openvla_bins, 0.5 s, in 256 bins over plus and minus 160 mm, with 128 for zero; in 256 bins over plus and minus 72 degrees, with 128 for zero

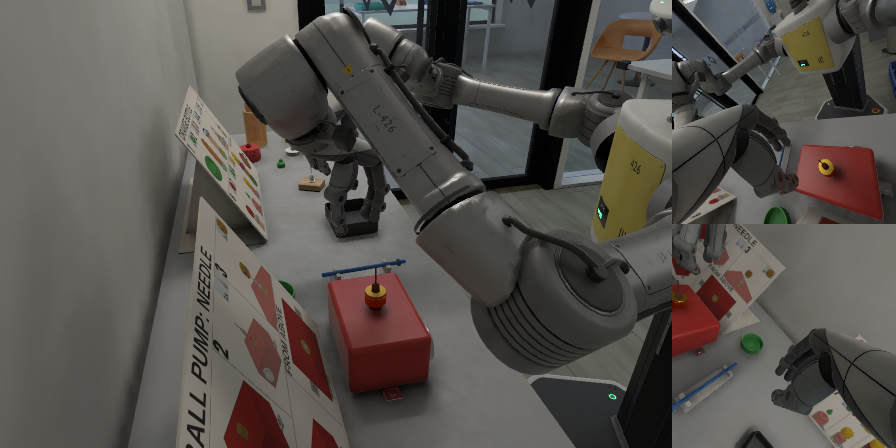R -5 -115 917, 3 87 48, -86 26 -43, 22, tips 15 32 134, 25 69 136, 6 70 135, -11 44 71. L 29 -8 676, 3 87 49, -65 39 -65, 44, tips 14 -21 134, 25 -80 136, 7 -81 135, -11 -44 71. Base. Camera 546, -3 -88 -48

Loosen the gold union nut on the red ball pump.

128 128 128 128 128 128 54 128 128 128 128 128 128 128 128 128 128 128 128 137 136 124 129 168 150 107 128 128 128 128 128 128 128 128 128 128 128 128 128 128 128
